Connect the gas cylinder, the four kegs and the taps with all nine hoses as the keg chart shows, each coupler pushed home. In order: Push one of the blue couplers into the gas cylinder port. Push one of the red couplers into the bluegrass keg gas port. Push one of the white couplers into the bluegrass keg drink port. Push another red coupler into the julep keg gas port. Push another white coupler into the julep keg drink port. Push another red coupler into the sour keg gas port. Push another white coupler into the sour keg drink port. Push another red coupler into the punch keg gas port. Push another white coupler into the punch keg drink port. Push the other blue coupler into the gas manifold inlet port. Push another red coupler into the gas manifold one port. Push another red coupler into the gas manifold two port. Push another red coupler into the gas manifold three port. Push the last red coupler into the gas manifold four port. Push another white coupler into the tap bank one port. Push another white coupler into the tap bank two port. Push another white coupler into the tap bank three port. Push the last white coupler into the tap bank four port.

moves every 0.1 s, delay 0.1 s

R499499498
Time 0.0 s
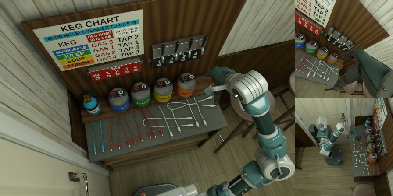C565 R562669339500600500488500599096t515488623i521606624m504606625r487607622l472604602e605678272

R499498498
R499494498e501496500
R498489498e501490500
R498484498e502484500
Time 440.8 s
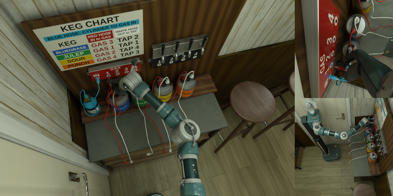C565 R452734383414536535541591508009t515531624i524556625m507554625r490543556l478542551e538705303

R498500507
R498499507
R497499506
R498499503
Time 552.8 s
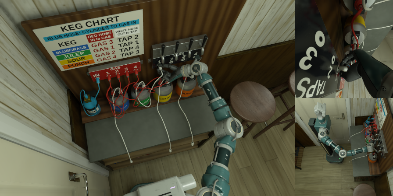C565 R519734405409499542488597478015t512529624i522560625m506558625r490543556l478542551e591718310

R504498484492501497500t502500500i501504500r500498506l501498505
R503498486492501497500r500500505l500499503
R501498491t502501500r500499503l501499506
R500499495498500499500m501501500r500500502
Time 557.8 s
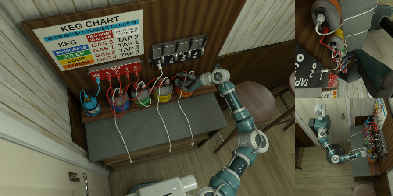C565 R543730385410508544492594466027t515526624i524567625m507567625r490541566l479539559e612716295

hold
hold
hold
hold
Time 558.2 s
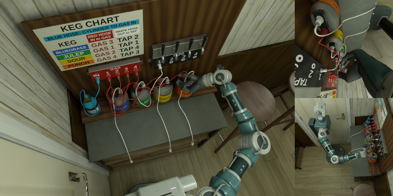C565 R543730385410508543492594466026t515526624i524567625m507567625r490540566l479539559e612716295

R500499499
R500499499
hold
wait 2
Re496509501
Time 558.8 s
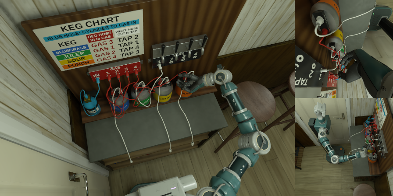C565 R543730385410508543492594466026t515526624i524567625m507567625r490540566l479539559e612716295

Re492518502
Re490521503
Re490519503
Re488520503
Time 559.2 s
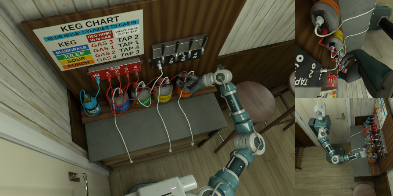C565 R544730385410508543492594466026t515526624i524567625m507567625r490540566l479539559e609723296

Re487519504
Re489515503
hold
hold
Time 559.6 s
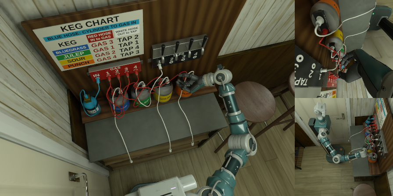C565 R543730385410508543492594466026t515526624i524567625m507567625r490540566l479539559e605729296

hold
R496503484496499502500t500497500i500502500m500503500
R494507468492498504500
R492512455488498505500
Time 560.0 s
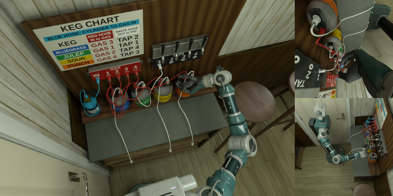C565 R542732377409508542489591459030t515524624i524569625m507570625r490540566l479539559e608730293

R490513450487498506500
R488516447486498507500
R488517446485497507500
R488518446484497507500
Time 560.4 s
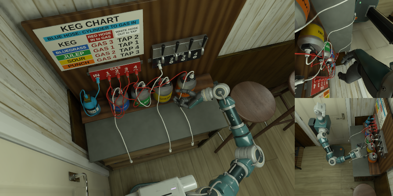C565 R537739356408507538482579441031t515524624i524569625m507570625r490540566l479539559e615735281

R488519446484498507500
R487520446484499507500
R487520447484499506500e513505468
R486521448485499506500
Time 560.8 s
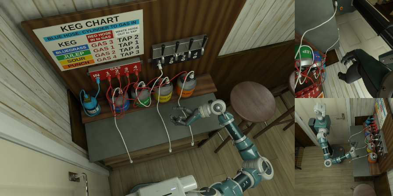C565 R532747334407506535476562425031t515524624i524569625m507570625r490540566l479539559e622736268

R486523449485499506500
R485525450484500505500
R485526450484500504500
R483528451485501504500
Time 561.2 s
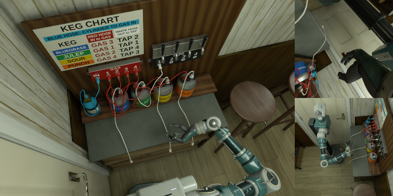C565 R526756317406507535472545415031t515524624i524569625m507570625r490540566l479539559e626737256

R483530453485502504500
R482532455485503503500
R481534458485503501500
R480537461485504500500
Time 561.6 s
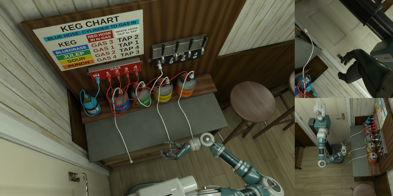C565 R519770299408510537467525409031t515524624i524569625m507570625r490540566l479539559e626739247

R479539465486505499500
R478542469487507497500
R477545475487508495500
R476548482488509493500
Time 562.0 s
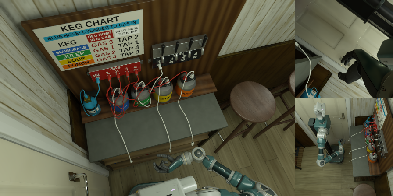C565 R509790286413522543457506410031t515524624i524569625m507570625r490540566l479539559e622747241

R476549488489509491500
R475549492490510490500
R475550494490510490500
R474550497490510491500
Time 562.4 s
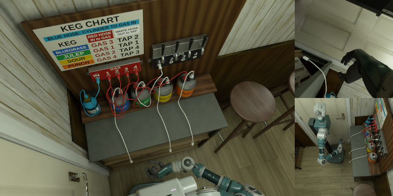C565 R499811283423539551445500417031t515524624i524569625m507570625r490540566l479539559e613758240

R473549499490509491500
R472548501491509491500
R471547503491509491500
R471546507491508492500e464524509
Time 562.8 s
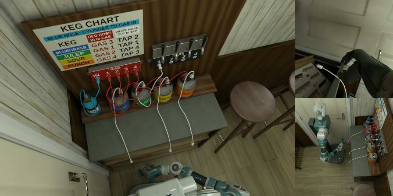C565 R490829284434553554435497424031t515524624i524569625m507570625r490540566l479539559e601768243

R471542511492507492500e462522511
R475534513494506494500e467517511
R480524512496504496500e474512511
R489513507498502498500
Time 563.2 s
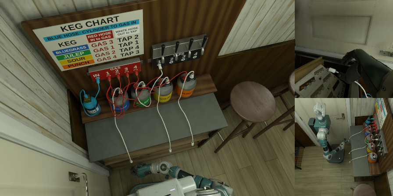C565 R480844289443562554429495430031t515524624i524569625m507570625r490540566l479539559e587776248

R496504503
hold
R500500499
R499501499500500499500
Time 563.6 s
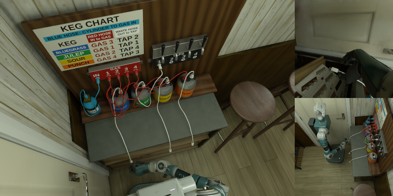C565 R479845290444563554428495430031t515524624i524569625m507570625r490540566l479539559e585777249

R495507503
R491512508500500498500
R488516510
R488516510
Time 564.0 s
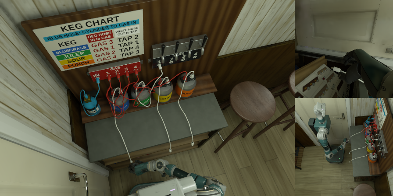C565 R477850293445564553428497430031t515524624i524569625m507570625r490540566l479539559e580778251

R489514509500500499500
R491511508
R494506505
hold
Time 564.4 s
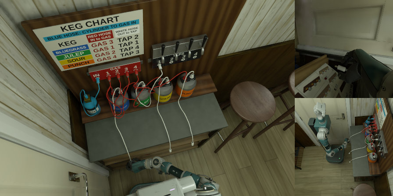C565 R473854296445565553428497430031t515524624i524569625m507570625r490540566l479539559e574780252

hold
hold
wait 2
R500502500
hold
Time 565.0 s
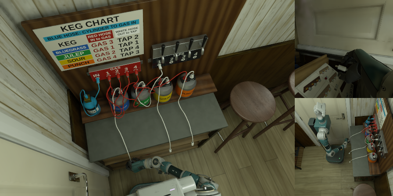C565 R473855296445565553428497430031t515524624i524569625m507570625r490540566l479539559e574780252

hold
hold
Rt500505500i500496500m500495500
hold
Ri500496500m500495500
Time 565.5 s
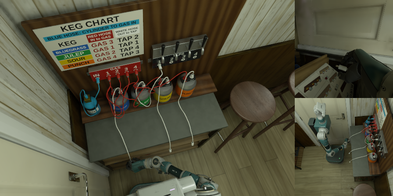C565 R473855296445565553428497430024t515527624i524566625m507566625r490540566l479539559e574780252

Rt500504500i500496500m500495500
Ri500496500m500495500
Rt499503500i500496500m500495500
Rt499503500i500496500m500495500
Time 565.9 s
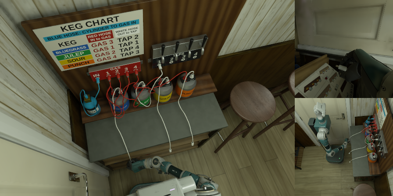C565 R473855296445565553428497430016t515531624i524562625m507561625r490540566l479539559e574780252

Rt500503500i500496500m500495500
Rt500504500i500496500m500495500
Rt500499500i500495500m500500499
Rt500505499i499499500m499498499
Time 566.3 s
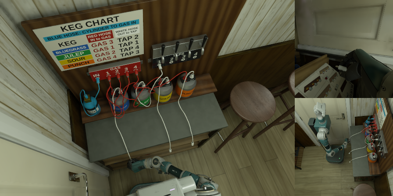C565 R473855296445565553428497430013t515530625i524558626m507558626r490540566l479539559e574780252

Rt501510497i499498499m499496498r500500497l500500498
Rt502515495i499497498m499493497
Rt502513496i499495498r500500497l501500497
Ri499493498m500493497r500500497l501501497
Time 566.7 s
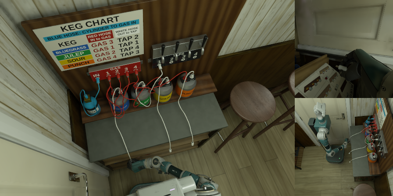C565 R473855296445565553428497430010t515533624i524559625m506557625r490540563l479539557e574780252

hold
Rt501512497r500500497l500500498
Rr500501497l500500498
hold
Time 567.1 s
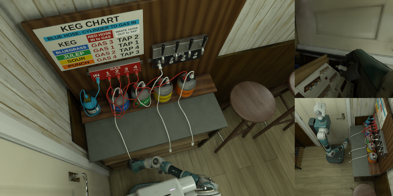C565 R473855296445565553428497430010t515533624i524559626m506557625r490540560l479540554e574780252

Rr500501497l500501498
hold
hold
Rr500501498l500501499
R499500499
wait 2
R500489498t501517494i498491496m499492496r500501500
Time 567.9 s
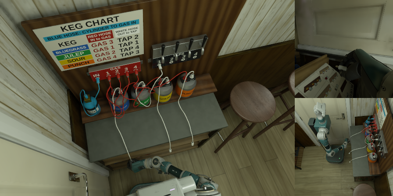C565 R473855296445565553428497430010t515533624i524559626m506557625r490542556l478541551e573780252

R500477497t501518494m499491496
R501463497i498490496
R501455497t502518494e525489508
R502450498501499500500
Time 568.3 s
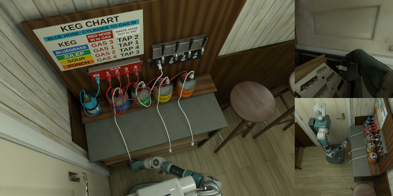C565 R474844296446565554428497430009t514533624i524558625m506557625r490543556l478542551e582777255

R504450498502498500500
R509450500505496501500
R514452503508494502500
R518454505510492502500
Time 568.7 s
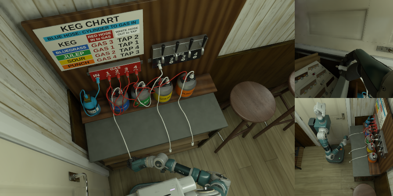C565 R476824295443562554431501427009t514533624i524558625m506557625r490543556l478542551e592772256

R520455506512491502500
R522456507513490503500
R524457507513489503500
R525457509514489503500
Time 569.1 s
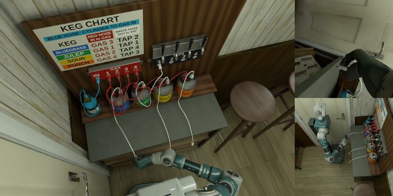C565 R485805298434551556441511420009t514533624i524558625m506557625r490543556l478542551e604762261

R525458509515489503500
R525459509515489503500
R525459511516488503500
R526459512516488503500
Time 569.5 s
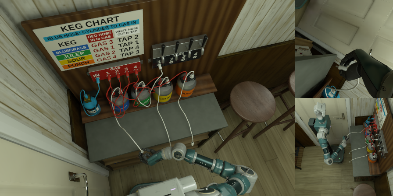C565 R497785303422535553455529415009t514533624i524558625m506557625r490543556l478542551e615749263

R526460515516489503500
R526461517517489502500
R525462519517490501500
R525463522517491501500
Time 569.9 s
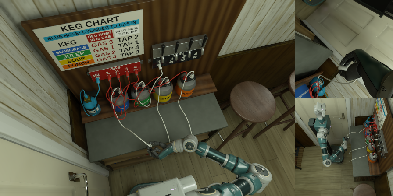C565 R508768309414521546468548418009t514533624i524558625m506557625r490543556l478542551e623738263

R525465524518491500500
R526467528518492499500
R525469530518493499500
R524471533518494499500
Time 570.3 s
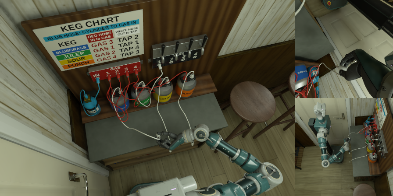C565 R519754320409512540478567429009t514533624i524558625m506557625r490543556l478542551e627730263

R523473535519495498500
R522475538519497498500
R521477539518498497500
R520480541518498497500
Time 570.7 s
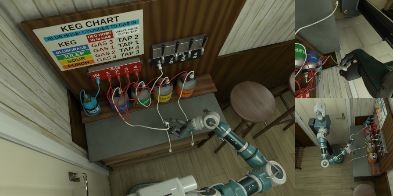C565 R528744334407505537483582445009t514533624i524558625m506557625r490543556l478542551e626727267

R519482542518499497500
R518483544518499497500t504519494
R518484544518499496500
R516485545517500496500
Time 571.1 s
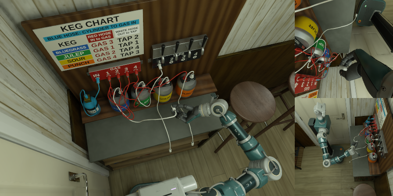C565 R536737351406501535489594467009t514534624i524558625m506557625r490543556l478542551e623729274

R515486545516500497500
R512488546515500497500
R509492548513500497500
R502498548509500498500
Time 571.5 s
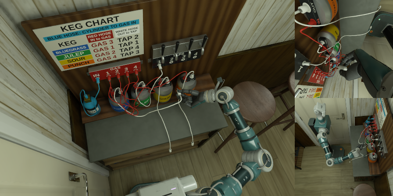C565 R543731371406498534494599489009t514534624i524558625m506557625r490543556l478542551e616730284

R495503548506500499500
R489506548
R487506546
R487504539
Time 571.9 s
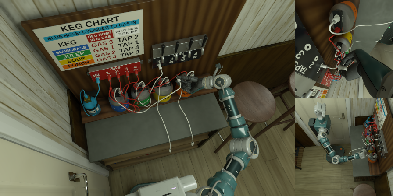C565 R542733391405497532495600496009t514534624i524558625m506557625r490543556l478542551e602730299

R490502530
R494500516
hold
hold
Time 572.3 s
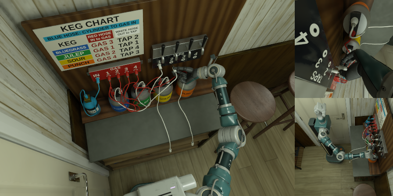C565 R539734402406497533495600496009t514534624i524558625m506557625r490543556l478542551e595727305

R499500498500501500500
hold
hold
hold
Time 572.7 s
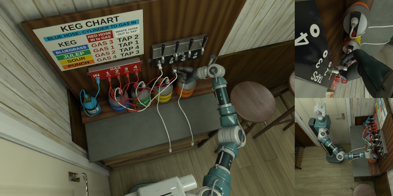C565 R539734402406497534495600496009t514534624i524558625m506557625r490543556l478542551e595727305

hold
R499498498
hold
R499498498
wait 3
R497499503499501499500
R495500507498501499500
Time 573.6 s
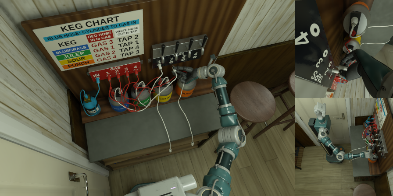C565 R539734402406497534495600496009t514534624i524558625m506557625r490543556l478542551e595727305

R493500510498501499500
R494500509
R497499505499501500500
hold
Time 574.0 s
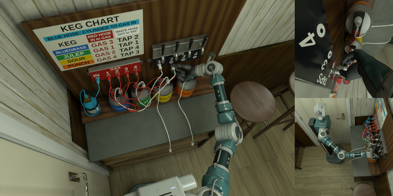C565 R537734406406499535496600493009t514534624i524558625m506557625r490543556l478542551e590725309

hold
hold
R499499501500501499500
R498499504
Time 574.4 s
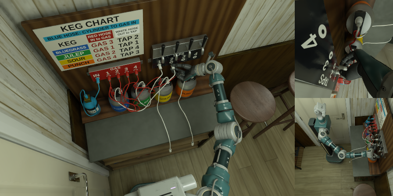C565 R537734406407499536496600493009t514534624i524558625m506557625r490543556l478542551e590724309

R497499505
R497500504
R498499502
Rt505519493i498490496
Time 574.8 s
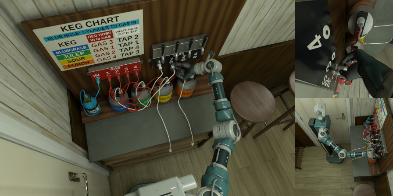C565 R537734409407499536496600493009t513534624i524558625m506557625r490543556l478542551e588723310

hold
hold
R498499502
R498498503
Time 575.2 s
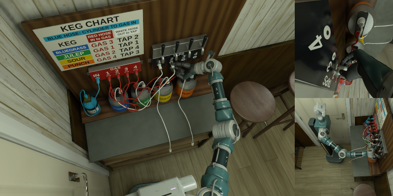C565 R537734409407499536496600493009t513534624i524558625m506557625r490543556l478542551e588723311

R498498504
R498499503
hold
R498498502t507518494m500490496
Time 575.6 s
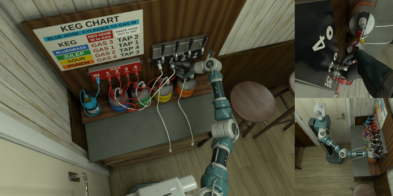C565 R536734410407499536497600492009t513534624i524558625m506557625r490543556l478542551e586722312

R498498502
hold
Rt505514496i498492498m500493497
Rt502505499i499497499m500497499
R498498501t500499500i500501500m500501500
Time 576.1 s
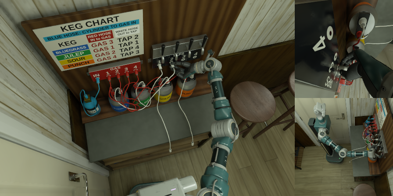C565 R537734410407500536497600492009t512534624i523558625m506557626r490543556l478542551e586722312

Rt500499500
Rt501498500i500502500m500502500
Ri501503500m500502499
Rt501496499i501505500m499504499
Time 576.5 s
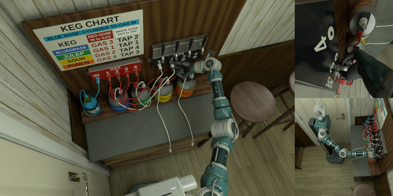C565 R536734410407500536496600492014t513531624i523559624m506560626r490543556l478542551e586722312

Rt500497500i501506501
Rt500499500i501506501m500502500
R499499499
Ri501505501
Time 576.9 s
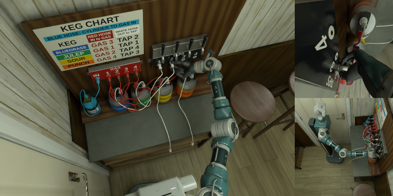C565 R536734410407499536496600492019t513529624i524563624m506563625r490543556l478542551e586722312

Ri501505501
R499500498499501500500
R500499494496502499500
R502498489492503497500
R503497485490504496500t501500500i500498500m500502500r500499502l500499501
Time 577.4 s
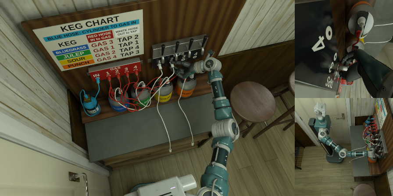C565 R537734409408503539498599487021t513530624i525567625m506563625r490543556l478542551e588722311

R503496484489504496500r500497504l501497503
R502497485489504496500i499497500r500498506l501498505
R501497487489504496500t501499500i499499500r500500504l500500504
R501498491493503497500r500500503l500500503
